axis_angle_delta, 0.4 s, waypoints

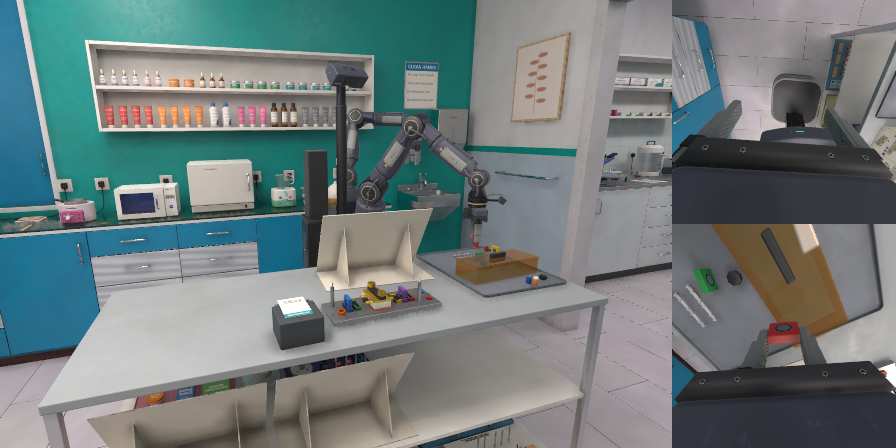R 336 -566 150, 1 0 -100, -33 -95 -1, 39. L 419 151 385, 0 0 -100, 0 -100 0, 110. Base. Camera -527 -1747 537, 25 94 -23, 97 -26 -1

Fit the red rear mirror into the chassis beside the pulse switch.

right position: -12.2 -8.8 1.4; rotation: -0.04 0.05 1.00 7.5; gripper: 3.3
left position: 0.0 0.0 0.0; rotation: -0.23 -0.97 -0.06 0.1
base: 0.0 0.0 0.0
